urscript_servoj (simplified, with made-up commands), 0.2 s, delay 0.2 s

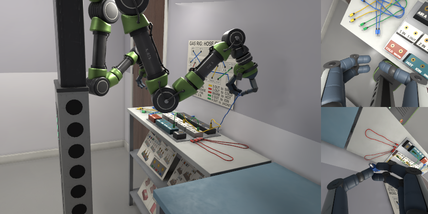R joints 18 14 124 -6 -104 -143, 521 -329 1141, 13 29 -95, -63 77 15, 0, tips 0 -10 130, 12 12 131, -12 1 129. L joints 26 -14 141 27 -110 100, 358 339 1060, 11 33 -94, 48 -84 -24, 16, tips 0 17 129, 12 -16 131, -12 -16 130. Torso joints 744. Base. Camera -215 -1117 1334, 41 88 -24, 91 -42 3
right: servoj([0.3161, 0.2497, 2.1687, -0.0994, -1.8164, -2.4999])
right: rq_move(255)
right: set_thumb([0.000, -0.010, 0.130])
right: set_index([0.012, 0.012, 0.131])
right: set_middle([-0.012, 0.001, 0.129])
left: servoj([0.4473, -0.2503, 2.4588, 0.4767, -1.9122, 1.7533])
left: rq_move(223)
left: set_thumb([0.000, 0.017, 0.129])
left: set_index([0.012, -0.016, 0.131])
left: set_middle([-0.012, -0.016, 0.130])
set_torso([0.744])
set_base([0.000, 0.000, 0.0000])

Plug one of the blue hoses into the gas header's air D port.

right: servoj([0.3590, 0.2665, 2.1782, -0.0617, -1.8394, -2.5249])
right: set_thumb([0.000, -0.002, 0.125])
right: set_index([0.012, 0.003, 0.128])
right: set_middle([-0.012, -0.001, 0.128])
left: set_index([0.012, -0.017, 0.130])
left: set_middle([-0.012, -0.016, 0.131])
